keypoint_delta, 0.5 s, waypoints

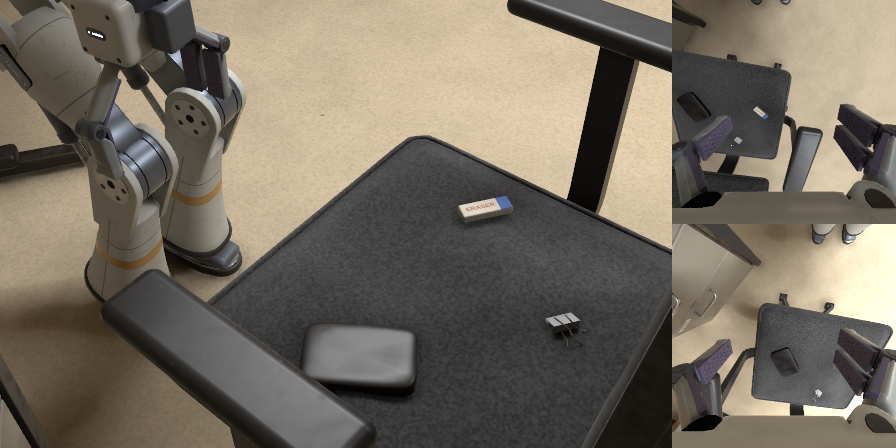R -171 442 566, 0 100 0, 51 0 86, 120. L 90 373 819, 0 100 0, 51 0 86, 120. Camera 1133, -3 71 71, 100 4 0

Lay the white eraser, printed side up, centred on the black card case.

R500522500498500502498499502 L500524500498499502498499502
